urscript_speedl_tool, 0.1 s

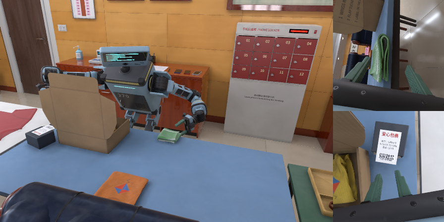R -711 593 1342, -5 95 -30, -99 0 15, 29. L 87 769 1393, -77 25 -58, 20 97 15, 80. Base. Camera 1536, 0 41 91, 100 -1 0

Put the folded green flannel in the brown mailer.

speedl(in_tool([0.000, 0.000, 0.000, 0.00, 0.00, 0.00]), a=5) # right
rq_move(187) # right
speedl(in_tool([-0.013, -0.035, 0.093, 0.00, 0.00, 0.00]), a=5) # left
rq_move(81) # left
set_base([0.000, 0.000, 0.00])
